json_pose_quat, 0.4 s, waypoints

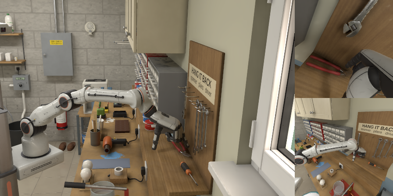R 311 -808 41, 7 -9 -99, 58 -80 11, 96, tips 21 -14 176, 21 146 177, 9 62 105, -14 57 94, -31 56 85. Camera -761 -1529 651, 75 61 -28, 64 -77 2
{"arm": {"position": [0.311, -0.808, 0.041], "rotation": [0.054, 0.949, 0.309, 0.018], "gripper": 0.096, "thumb": [0.021, -0.014, 0.176], "index": [0.021, 0.146, 0.177], "middle": [0.009, 0.062, 0.105], "ring": [-0.014, 0.057, 0.094], "little": [-0.031, 0.056, 0.085]}}

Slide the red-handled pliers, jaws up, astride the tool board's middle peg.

{"arm": {"position": [0.313, -0.809, 0.038], "rotation": [0.055, 0.951, 0.304, 0.018], "thumb": [0.021, -0.013, 0.176], "index": [0.021, 0.146, 0.176], "ring": [-0.014, 0.057, 0.093], "little": [-0.030, 0.055, 0.085]}}
